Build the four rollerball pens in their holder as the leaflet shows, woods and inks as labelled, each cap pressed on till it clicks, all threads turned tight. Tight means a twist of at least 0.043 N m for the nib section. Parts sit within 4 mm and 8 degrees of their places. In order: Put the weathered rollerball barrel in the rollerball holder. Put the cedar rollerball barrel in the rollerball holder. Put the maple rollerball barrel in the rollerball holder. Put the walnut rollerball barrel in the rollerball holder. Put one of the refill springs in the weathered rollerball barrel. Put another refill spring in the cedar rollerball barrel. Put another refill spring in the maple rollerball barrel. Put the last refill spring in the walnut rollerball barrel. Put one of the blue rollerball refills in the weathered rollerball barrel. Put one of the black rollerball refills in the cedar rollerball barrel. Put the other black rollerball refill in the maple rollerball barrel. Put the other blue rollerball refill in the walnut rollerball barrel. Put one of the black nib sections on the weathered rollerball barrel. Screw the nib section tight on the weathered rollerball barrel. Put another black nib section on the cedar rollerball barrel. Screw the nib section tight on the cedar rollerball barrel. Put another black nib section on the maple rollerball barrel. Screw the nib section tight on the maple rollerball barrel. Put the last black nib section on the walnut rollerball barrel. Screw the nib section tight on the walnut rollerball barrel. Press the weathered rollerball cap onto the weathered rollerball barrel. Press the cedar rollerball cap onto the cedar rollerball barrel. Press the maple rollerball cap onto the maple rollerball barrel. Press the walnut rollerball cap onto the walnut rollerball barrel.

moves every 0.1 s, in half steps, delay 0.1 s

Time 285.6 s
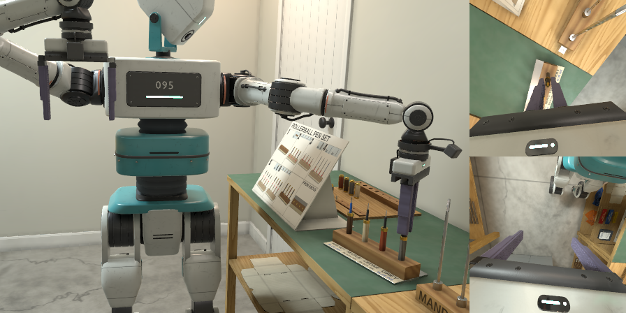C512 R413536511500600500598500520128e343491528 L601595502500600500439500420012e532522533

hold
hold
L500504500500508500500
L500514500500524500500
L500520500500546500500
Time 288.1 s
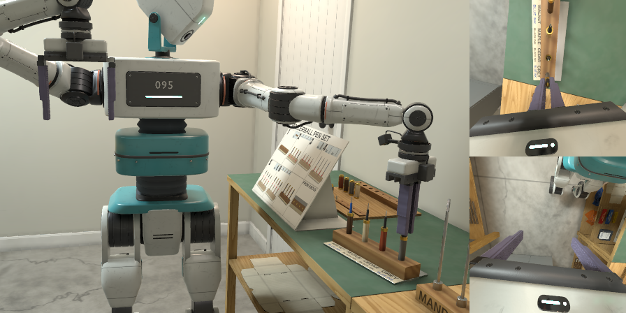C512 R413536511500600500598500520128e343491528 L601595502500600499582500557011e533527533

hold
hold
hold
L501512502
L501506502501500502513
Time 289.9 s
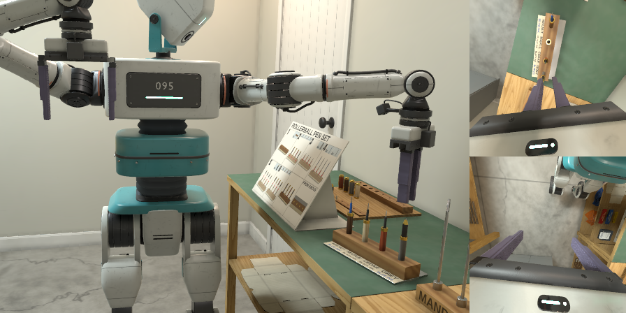C512 R413536511500600500598500520128e343491528 L602578508501600499570500572024e531517533

L510496556503466501500
L511500558503464501500
L511502566500464500500
L513506576500464500500e503496501
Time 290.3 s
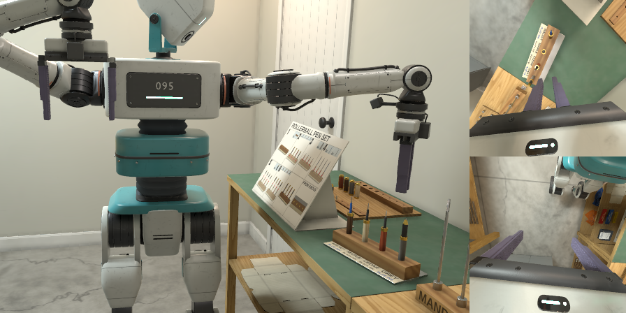C512 R413536511500600500598500520128e343491528 L604575522500600500546500589024e530516533

L513508584502464499500
L515510590502462499500
L516510592500462500500
L516510592501464502500
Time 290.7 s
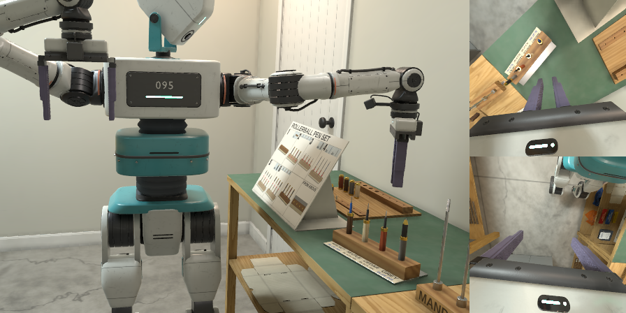C512 R413537511500600500598500520128e343491528 L607577541500600500519500598024e532517533

L511510591503464501500
L510510592502464499500
L508510592500464500500e532502515
L503510592500464500500e533496516
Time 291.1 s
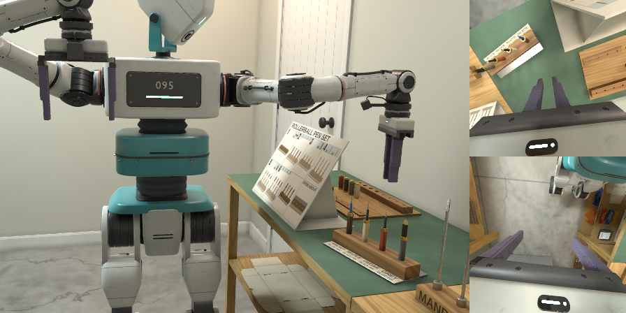C512 R413536511500600500598500520128e343491528 L610579561500600500491500600024e538518536

L499510591502464499500
L496508590503464501500
L494508589501464502500
L490510590500462500500
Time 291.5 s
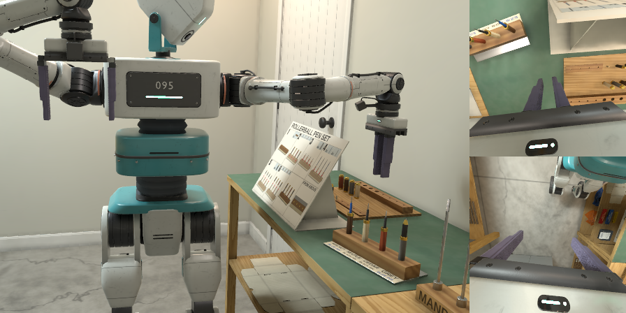C512 R413536511500600500598500520128e343491528 L609581582500600500463500593024e546518540

L485510589502462499500
L481510589502464499500
L477510590500464500500
L475510590501464502500
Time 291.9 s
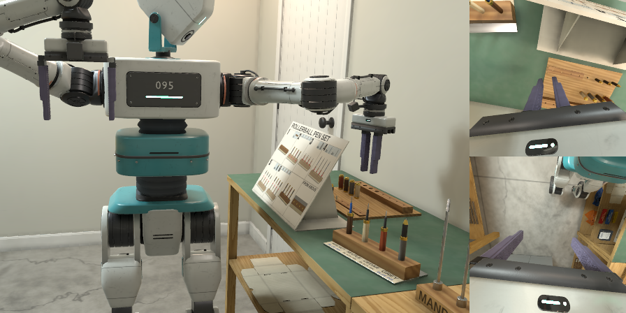C512 R413536511500600500598500520128e343491528 L606583601500600500439501579024e554520545

L475508589501464502500
L475508589502464499500
L475510589502464499500
L476510586501464502500
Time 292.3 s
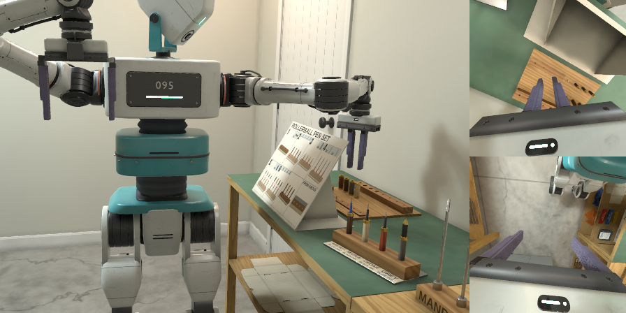C512 R413536511500600500598500520128e343491528 L601585619500600500421501562024e563520554

L478510579500462500500
L480512568502464499500
L483512556502464499500
L485514551500466500500
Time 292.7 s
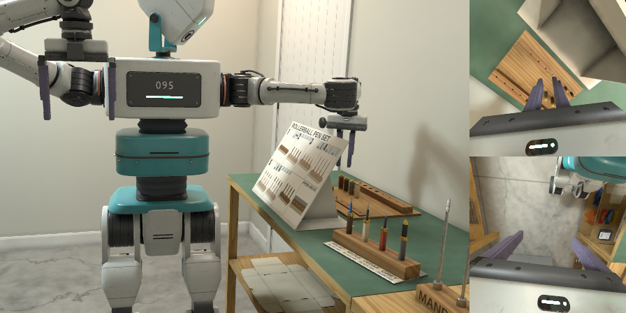C512 R413536511500600500598500520128e343491528 L596587638500600500406500534024e572521565

L484530558500476500500
L482544565502486499500
L487552549
L493550523
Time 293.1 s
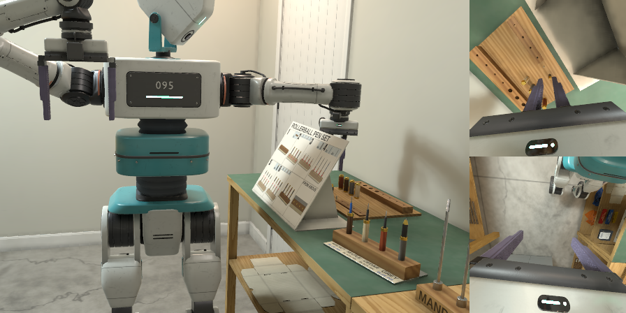C512 R413536511500600500598500520128e343491528 L592594649500600500402500518024e578522576

L498536507
L501520502
L500510500
L500506500
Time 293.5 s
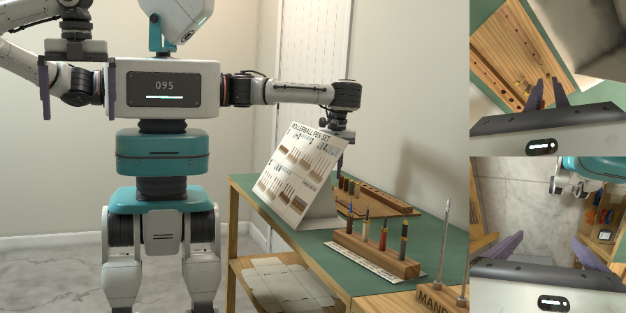C512 R413536511500600500598500520128e343491528 L592602652501600500402501518024e579523579

hold
hold
hold
L499516498
L497534499
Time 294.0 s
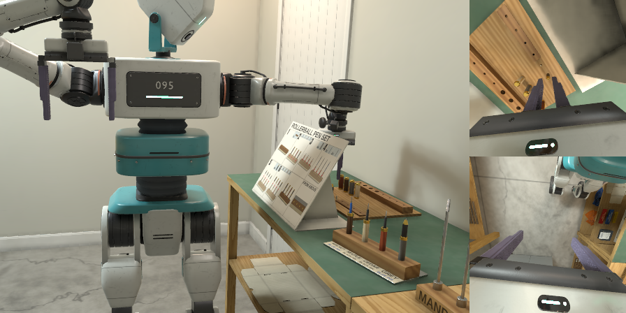C512 R413536511500600500598500520128e343491528 L592603652501600500402501518024e579523579

L500542500
L501542502
L500538500
L500528500
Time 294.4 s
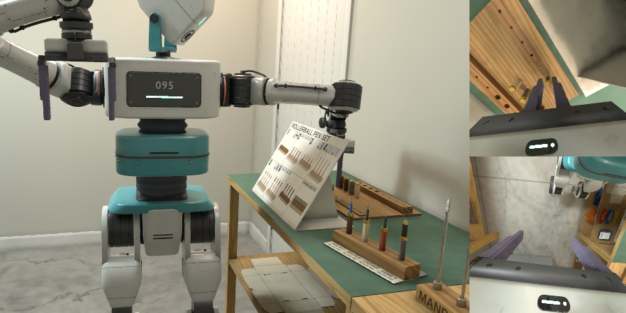C512 R413536511500600500598500520128e343491528 L591611652500600500402500518024e579524581

L500514500
hold
L500500500
L500500500500500500476
hold
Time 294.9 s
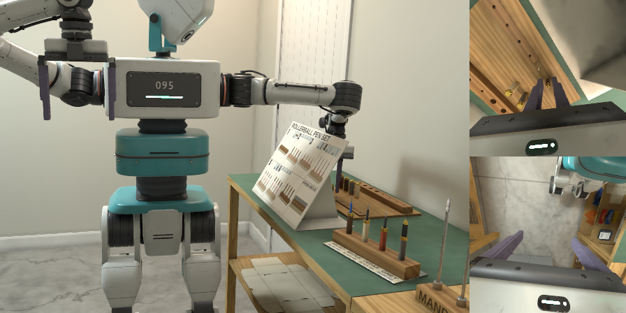C512 R413536511500600500598500520128e343491528 L591615652500600500402500518024e580524581

hold
hold
hold
hold
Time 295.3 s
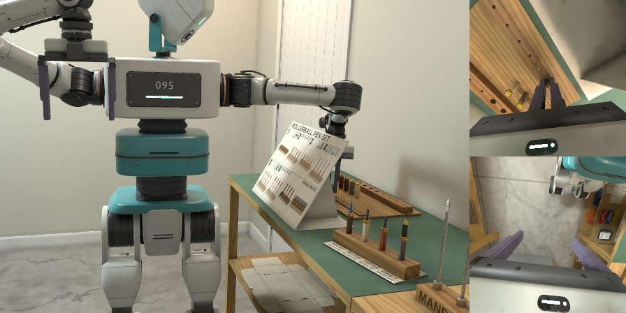C512 R413536511500600500598500520128e343491528 L591615652500600500402500518011e580524581

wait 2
L500478500500494500500
L500452500500490500500
L501424496498484501500
L503404489498478501500
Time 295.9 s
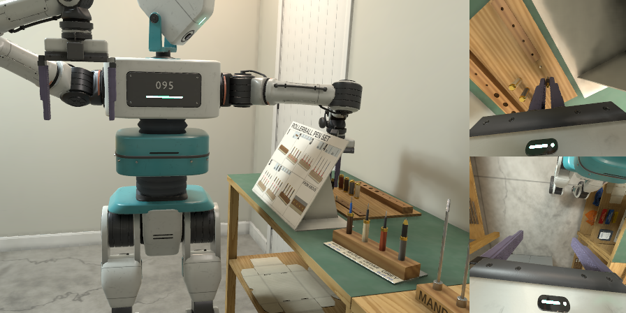C512 R413536511500600500598500520128e343491528 L591608652501600500401501513011e579524580

L504398473498476501500
L507404458498476501500
L508420442501474502500
L510438429499472503500
